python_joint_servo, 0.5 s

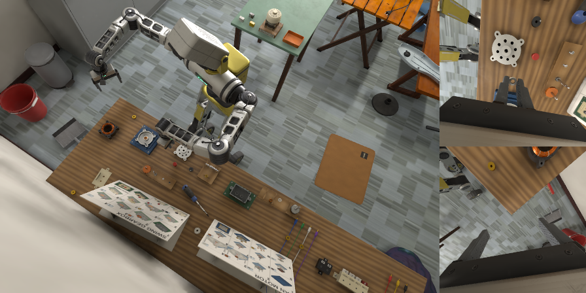R joints 118 73 -117 96 -82 89 -55, 421 -418 163, 0 0 -100, 97 -25 0, 105. L joints 105 24 -108 105 -80 76 3, 398 56 120, -1 0 -100, 97 25 0, 17. Torso joints 429. Base. Camera 600 582 1394, -27 -25 -93, -72 69 3
right.servo_j([2.068, 1.278, -2.050, 1.676, -1.435, 1.557, -0.958])
right.gripper.move(0.105)
left.servo_j([1.825, 0.417, -1.876, 1.840, -1.389, 1.323, 0.047])
left.gripper.move(0.017)
torso.move(0.429)
base.move(0.000, 0.000, 0.000)

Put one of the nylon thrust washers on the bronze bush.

right.servo_j([2.070, 1.278, -2.049, 1.676, -1.433, 1.560, -0.958])
left.servo_j([1.755, 0.005, -1.815, 1.321, -1.328, 1.382, -0.046])
left.gripper.move(0.000)
torso.move(0.427)
